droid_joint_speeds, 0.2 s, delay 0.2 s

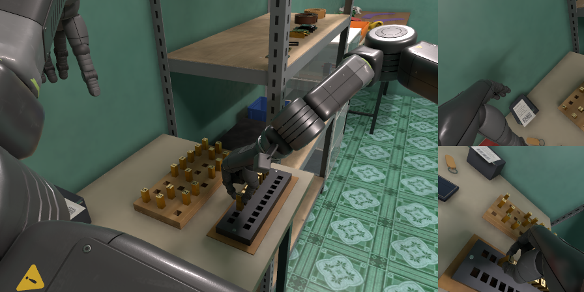R joints 106 33 -104 121 51 -73 85, 479 -57 839, 2 -1 -100, 98 20 2, 2, tips 15 35 124, 16 58 125, 7 45 63, -10 43 56, -22 42 51. L joints 116 27 -67 72 69 -97 40, 620 161 1133, 0 0 -100, -100 0 0, 96, tips 15 12 123, 21 -106 124, 4 -106 125, -13 -107 122, -28 -104 102. Torso joints 191. Base. Camera 139 345 1283, 60 -61 -51, -73 -68 -5

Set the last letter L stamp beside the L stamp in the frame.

[-0.08, -0.01, -0.03, -0.02, -0.10, 0.02, 0.03, 1.00, 0.000, 0.000, 0.000, 0.000, 0.000, 0.000, 0.000, 0.000, 0.000, 0.000, 0.000, 0.000, 0.000, 0.000, 0.000, 0.00, 0.00, 0.00, 0.00, 0.00, 0.00, 0.00, 0.00, 0.000, 0.000, 0.000, 0.000, 0.000, 0.000, 0.000, 0.000, 0.000, 0.000, 0.000, 0.000, 0.000, 0.000, 0.000, 0.000, 0.000, 0.000, 0.00]
